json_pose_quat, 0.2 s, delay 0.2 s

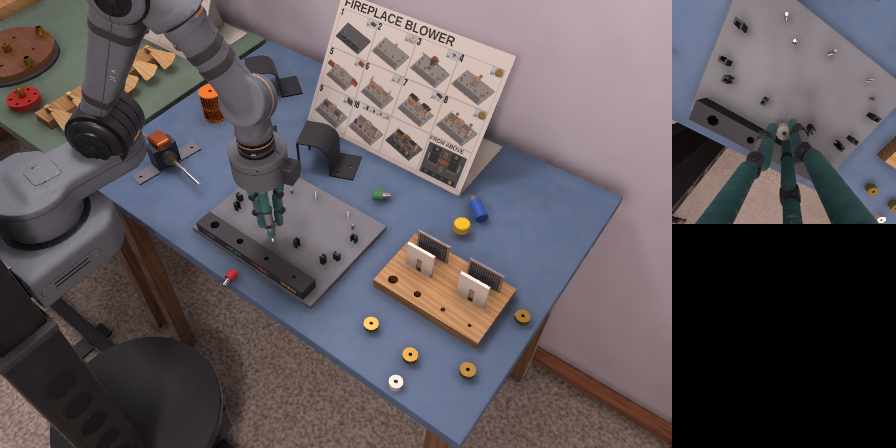R 346 -249 63, 0 0 -100, 97 -26 0, 22. Base. Camera -144 -841 940, 49 43 -76, 62 -78 -3
{"arm": {"position": [0.346, -0.249, 0.063], "rotation": [0.000, -0.794, -0.608, 0.001], "gripper": 0.022}, "base": [0.000, 0.000, 0.000]}

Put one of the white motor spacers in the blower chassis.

{"arm": {"position": [0.346, -0.248, 0.060], "rotation": [0.002, -0.794, -0.608, -0.001], "gripper": 0.013}}
